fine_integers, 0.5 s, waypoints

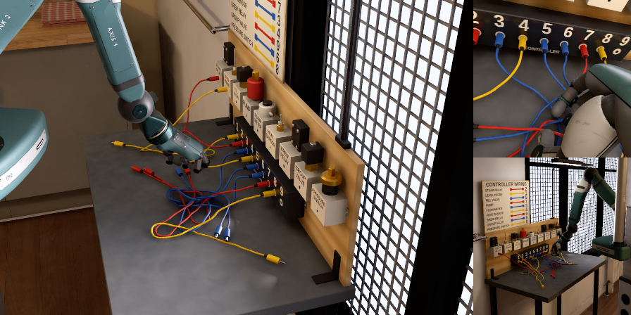R 426 272 83, -16 39 -91, 98 -3 -19, 10, tips 18 29 107, 17 65 108, 7 43 74. Base. Camera 722 -908 808, -12 86 -50, 99 14 0
42596,27241,8283,-19904,-18674,-2072,1042,1758,2886,10673,1743,6539,10815,660,4319,7388,0,0,0

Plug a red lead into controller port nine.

31814,33748,6628,-11778,-28445,-400,1076,1771,2894,10672,1741,6526,10816,659,4321,7402,3,1,0
